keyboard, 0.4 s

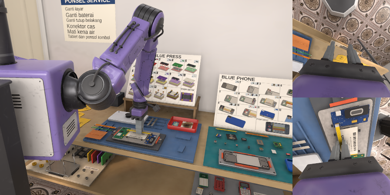R -26 480 927, 0 100 0, -32 0 -95, 9. L -452 386 852, 0 100 0, -100 0 2, 40. Camera 527, 0 32 95, 100 -1 0

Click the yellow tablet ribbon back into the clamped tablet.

R> z10
